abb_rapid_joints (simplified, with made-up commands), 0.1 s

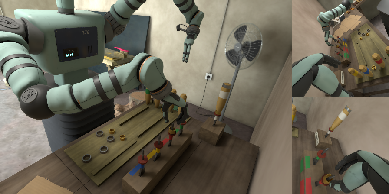R joints 67 20 -39 79 74 -89 41, 580 24 168, -2 1 -100, 76 65 -1, 24, tips 12 20 105, 20 57 105, 6 57 105. L joints 140 30 139 104 38 101 2, 418 384 277, 0 0 -100, -42 91 0, 81, tips 13 10 103, 20 -89 104, 5 -89 105. Torso joints 252. Base. Camera 778 -379 491, -54 69 -48, 77 64 5
T_ROB_R: MoveAbsJ [67.3,20.2,-39.4,79.5,73.7,-88.8,40.8], v10, fine, tool0;
T_ROB_R: g_MoveTo 24.1;
T_ROB_R: Set_thumb [12.5,20.2,104.6];
T_ROB_R: Set_index [20.1,57.0,105.4];
T_ROB_R: Set_middle [5.6,56.8,105.2];
T_ROB_L: MoveAbsJ [139.5,30.0,138.7,103.6,38.3,100.9,2.2], v10, fine, tool0;
T_ROB_L: g_MoveTo 80.6;
T_ROB_L: Set_thumb [12.7,10.4,103.3];
T_ROB_L: Set_index [19.9,-88.9,104.3];
T_ROB_L: Set_middle [5.4,-89.4,105.3];
Set_torso [251.8];
Set_base [0.0,0.0,0.0];

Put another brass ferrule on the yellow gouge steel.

T_ROB_R: MoveAbsJ [67.9,23.3,-39.4,89.0,77.0,-96.8,51.5], v400, fine, tool0;
T_ROB_R: g_MoveTo 35.3;
T_ROB_R: Set_thumb [12.5,15.3,104.6];
T_ROB_R: Set_index [20.1,63.6,105.4];
T_ROB_R: Set_middle [5.6,62.9,105.2];
T_ROB_L: MoveAbsJ [139.6,30.0,138.7,103.8,38.3,100.9,2.2], v10, fine, tool0;
T_ROB_L: Set_thumb [12.7,10.2,103.3];
T_ROB_L: Set_index [20.0,-88.9,104.3];
T_ROB_L: Set_middle [5.4,-89.5,105.3];
